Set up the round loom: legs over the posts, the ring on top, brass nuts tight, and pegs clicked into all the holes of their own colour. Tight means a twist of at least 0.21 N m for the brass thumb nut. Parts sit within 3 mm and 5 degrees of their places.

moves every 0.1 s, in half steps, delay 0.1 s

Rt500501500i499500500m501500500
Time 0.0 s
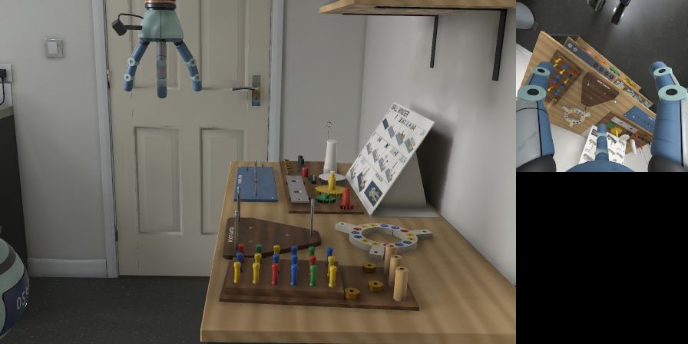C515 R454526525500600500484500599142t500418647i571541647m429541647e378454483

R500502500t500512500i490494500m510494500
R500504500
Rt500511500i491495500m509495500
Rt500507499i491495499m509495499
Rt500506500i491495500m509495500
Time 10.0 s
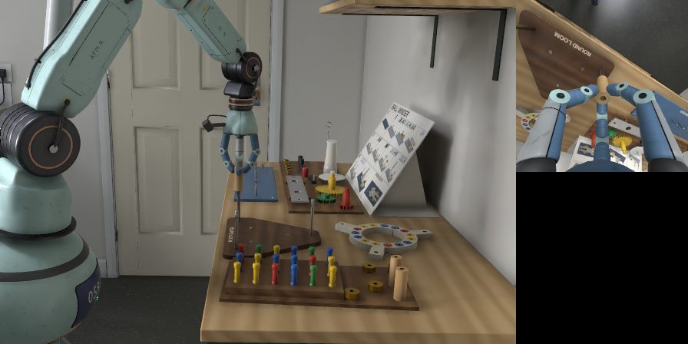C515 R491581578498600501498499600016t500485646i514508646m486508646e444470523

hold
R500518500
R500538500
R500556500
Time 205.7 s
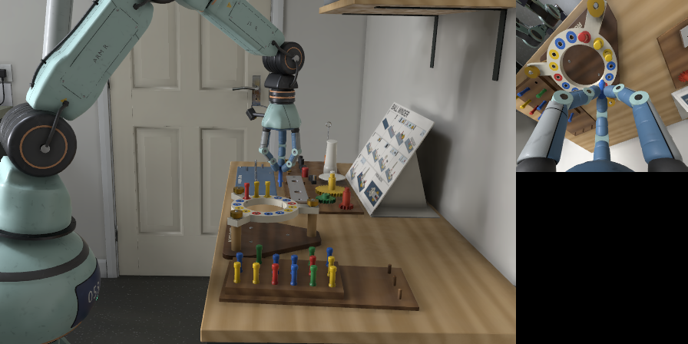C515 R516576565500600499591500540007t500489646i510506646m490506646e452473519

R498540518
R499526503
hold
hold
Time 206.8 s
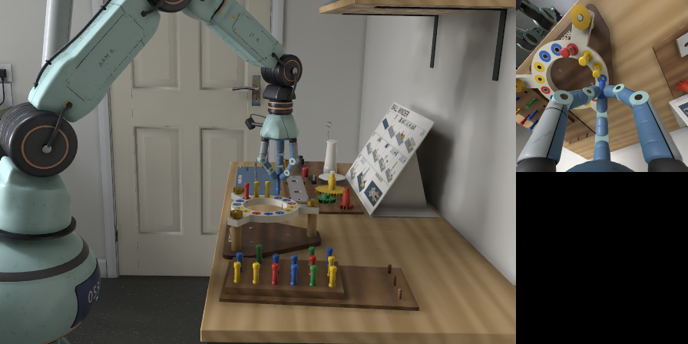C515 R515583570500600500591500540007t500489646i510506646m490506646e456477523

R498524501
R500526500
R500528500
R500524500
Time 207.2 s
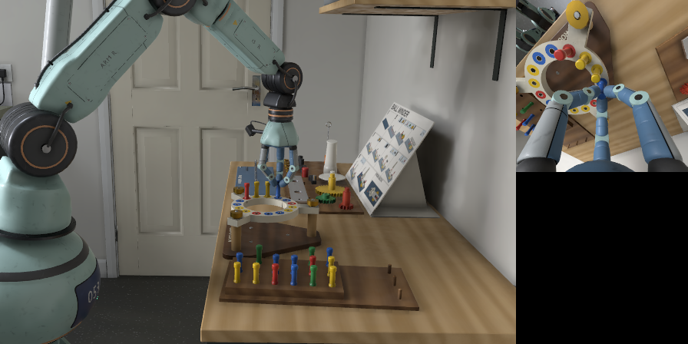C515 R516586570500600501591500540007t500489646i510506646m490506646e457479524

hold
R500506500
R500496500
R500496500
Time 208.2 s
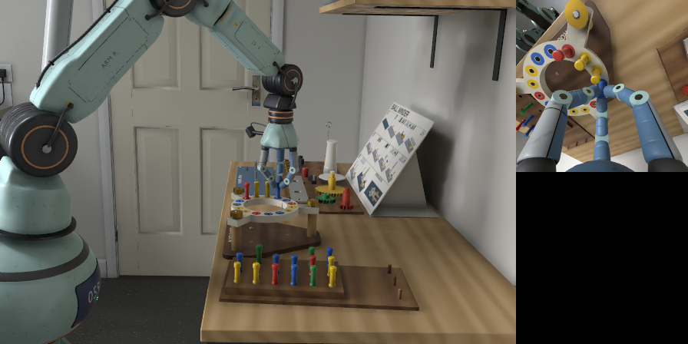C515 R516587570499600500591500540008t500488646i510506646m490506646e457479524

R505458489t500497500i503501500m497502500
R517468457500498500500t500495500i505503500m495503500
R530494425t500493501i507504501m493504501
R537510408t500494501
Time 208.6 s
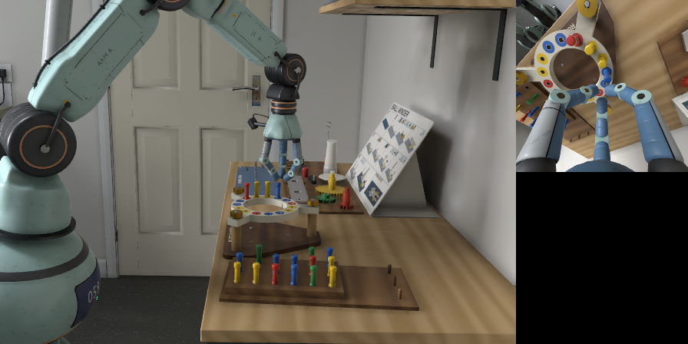C515 R518581563500600500591500541014t500484646i513507646m487507646e456476521

R537518404500498500500
R537522404t500498500i502501500m498501500
R537522404i501501500
R539522402497498499500m499501500
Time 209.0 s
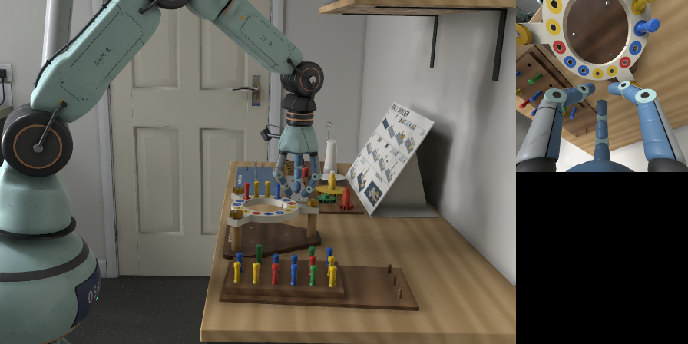C515 R526585542499600501591500542024t500480647i517510646m483510647e458476513

R539522402
R538522405499498498500
R538522405
R536524409500498500500
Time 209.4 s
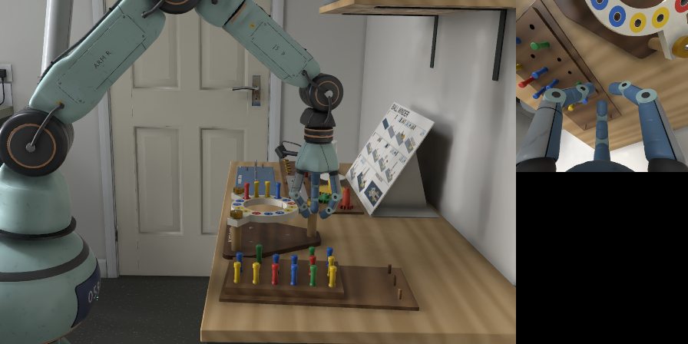C515 R535590521500600501590500544025t500479647i518510646m482510647e463479505

R532528419
R521536448
R507540478
R501526497
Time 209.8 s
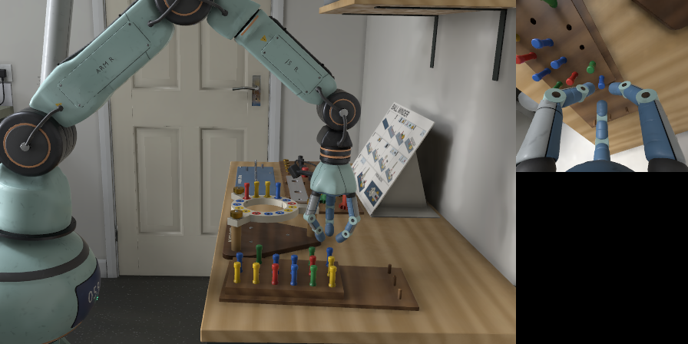C515 R540597506499600501590500544025t500479647i518510646m482510647e469484499

hold
hold
hold
hold
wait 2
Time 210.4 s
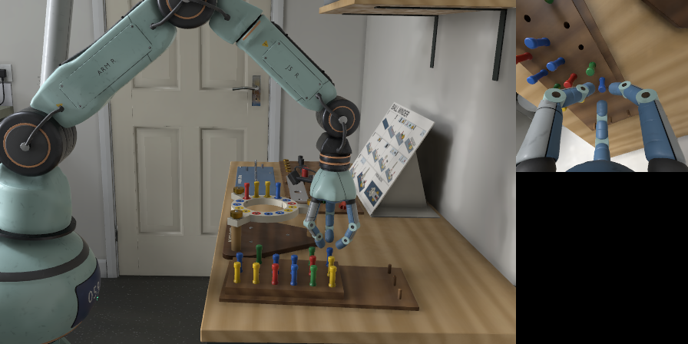C515 R540599506500600501590500544025t500479647i518510646m482510647e470485499

R500516500499500498500t500505500i496498500m504497500
R501530502
R501524502t500505500i496498500m504497500
Rt500505500i496497500m505497500
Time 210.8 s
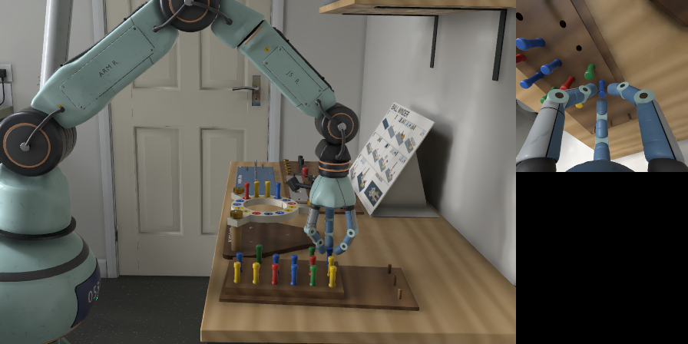C515 R540603506500600500590500544018t500483647i515509647m485508647e472486499

Rt500505500i496497500m505498500
Rt500505500i496497500m505498500
R500500500t500505500i495497500m505497500
R500496500t500503498i495498497m505497497
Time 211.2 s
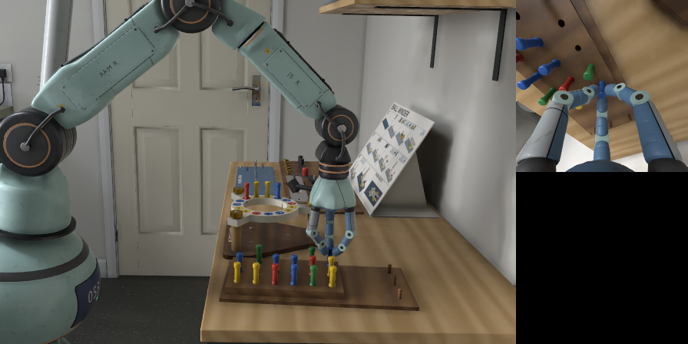C515 R540603506500600500590500544010t500488647i512507647m489507647e472487499

R500478500t500508495i489494493m511493493
R498454504t500512492i484491489m517490488
R483434518500498500500t500513493
R465428538500496500500
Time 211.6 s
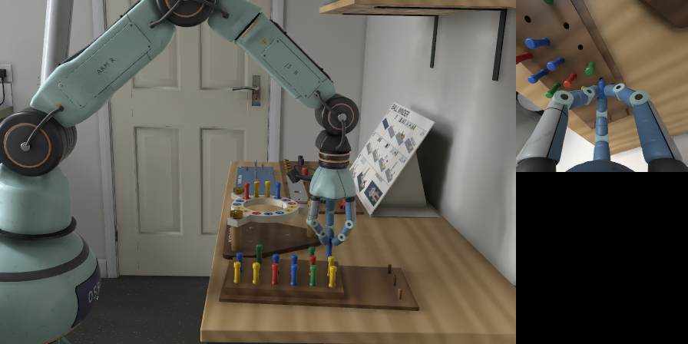C515 R540596507501600500590499544007t500489646i511506646m490506647e470484499

R448440559500494500500
R436460574500492500500
R432472579501492502500
R430474580499492503500
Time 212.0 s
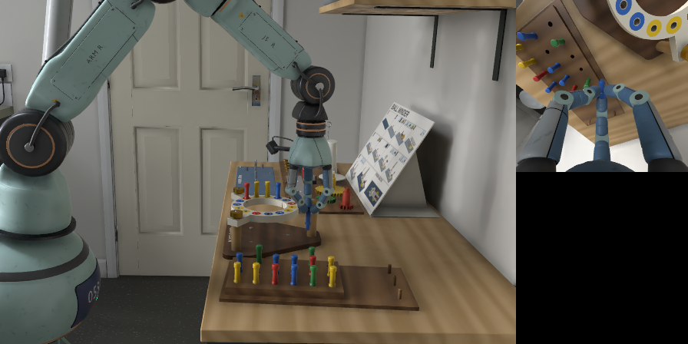C515 R528585521501600500587499549007t500489646i511506646m490505646e458474503

R431474577499492503500
R432474579501492502500
R430474580501492502500
R430474580501492502500
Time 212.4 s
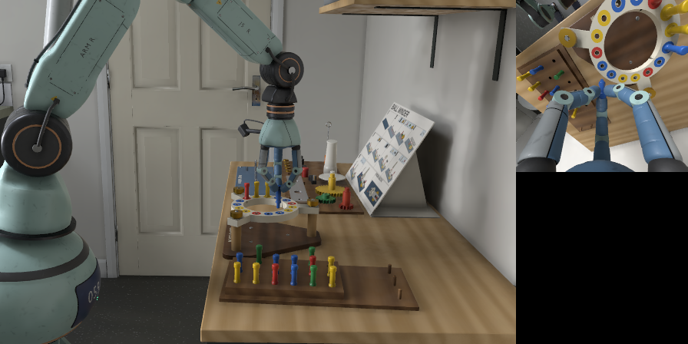C515 R513579538501600500584500554007t500489646i511506646m490505646e448468508

R432474579501492502500
R433478576501492502500
R439500567501492502500
R449522558501494502500
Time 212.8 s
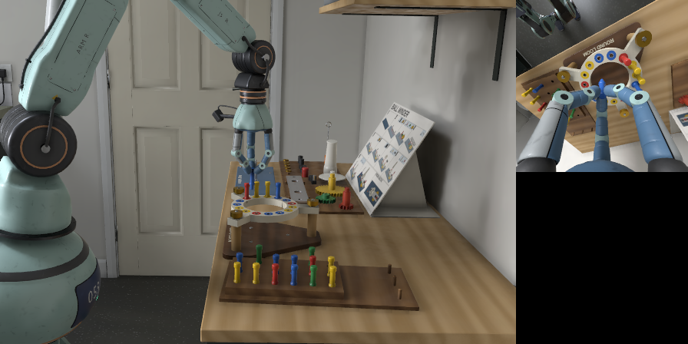C515 R498574555501600499581500559007t500489646i511506646m490505646e440464511

R471536536
R488540515
R497526502
R500508500
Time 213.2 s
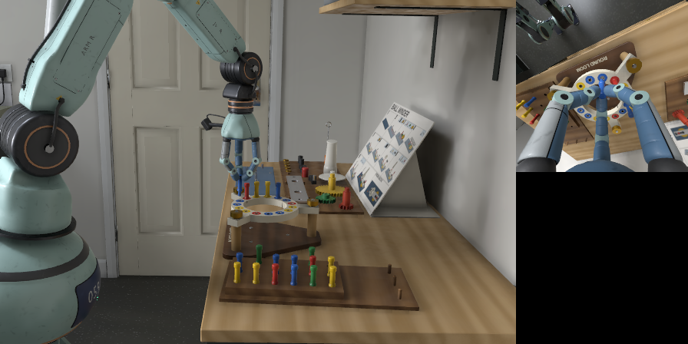C515 R492581562500600500580500561007t500489646i511506646m490505646e441466515

hold
hold
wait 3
R500510500502500496500
R499518498504500495500
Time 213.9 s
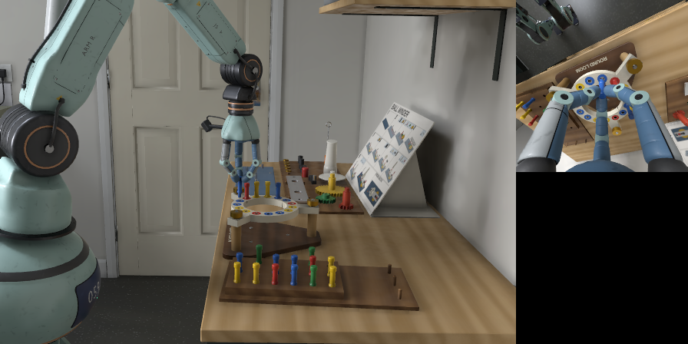C515 R492582562500600500580500561007t500489646i511506646m490505646e442466516

R499522498
R502524499
R500526500
R500528500
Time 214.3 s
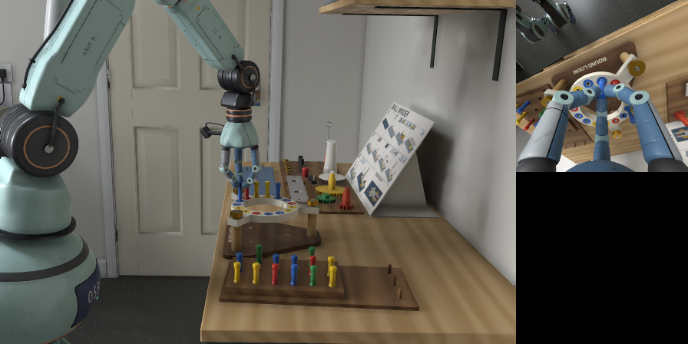C515 R492586562502600502580497561007t500489646i511506646m490505646e443466516

R497524499
R500516500
R500504500
R500496500
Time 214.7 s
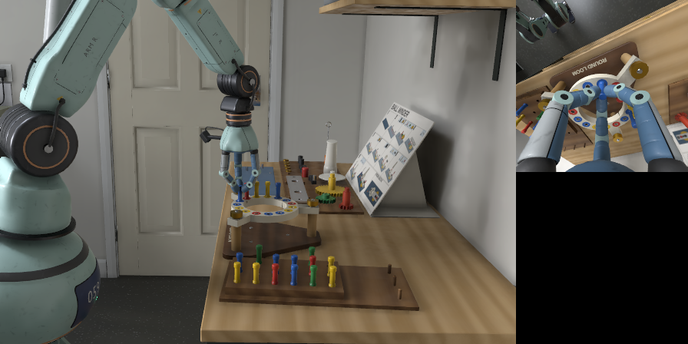C515 R492588562502600502580497561007t500490646i511506646m490505646e443467517

R500496500
hold
hold
R501496502t500506497i492495496m508495496
R500492500t500499500i499500500m501500500
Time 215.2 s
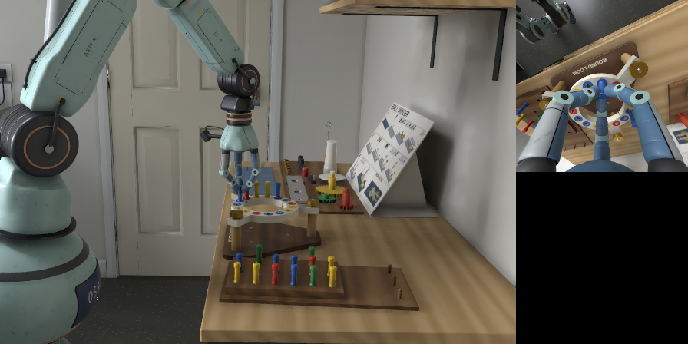C515 R492587562502600502580497561007t500489646i511506646m490506646e443467517

R501474497t500498500i502501500m498501500
R504458488t500496499i503502499m497502499
R515470457500504500500t500492500i506504500m493504500
R526494423500506500500
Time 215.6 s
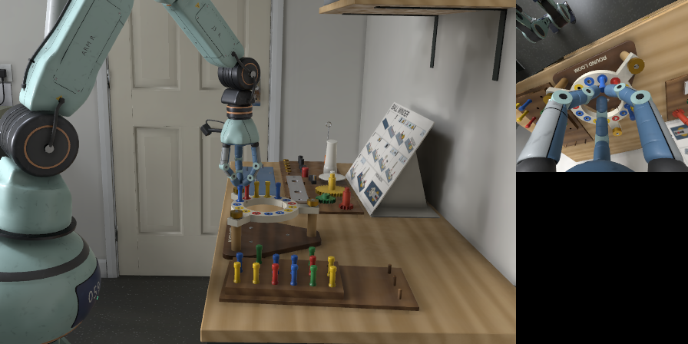C515 R493582561502600502580497560011t500487646i512507646m489506646e441465514

R531510405498508501500
R531518402498508501500
R532522400498508501500t500499500m499501500
R531522402498510501500
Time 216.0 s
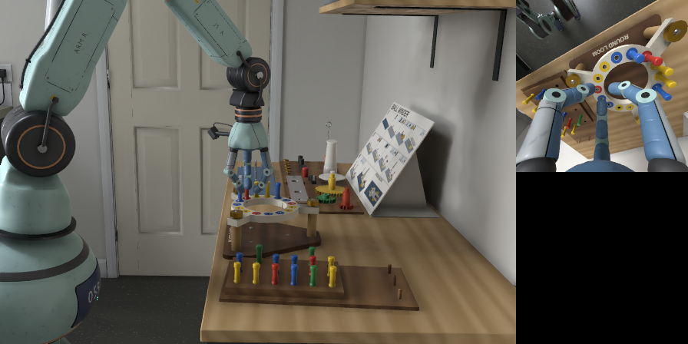C515 R499583542502600502583498556024t500480646i518510647m483510647e441464508

R531522402498510501500
R533520401498508501500
R532520400497508499500
R531522402497508499500
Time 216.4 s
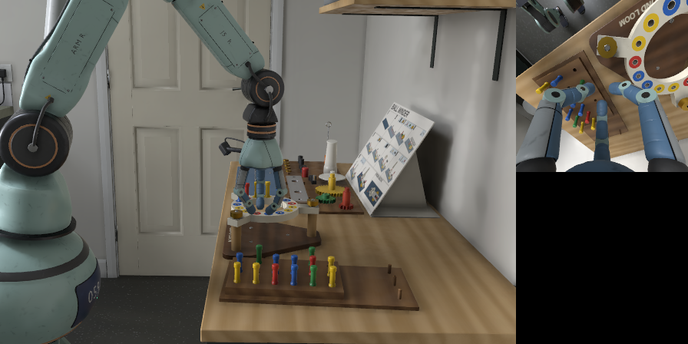C515 R505588520500600502586499550025t500480646i518510647m482510647e445465502

R531526405498508501500
R529530414498508501500
R518536447
R506540479497502499500
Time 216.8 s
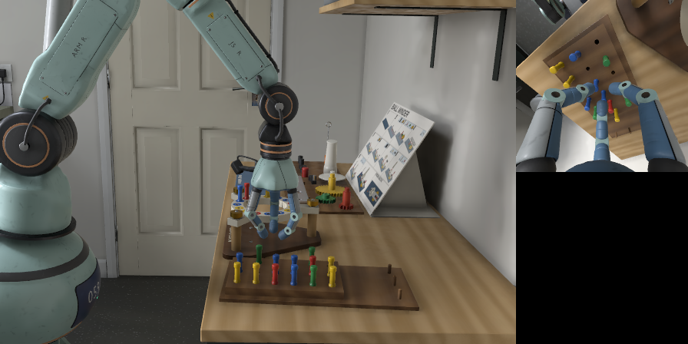C515 R512594499500600501589500545025t500480646i518510647m482510647e451469496

R501526497
hold
hold
hold
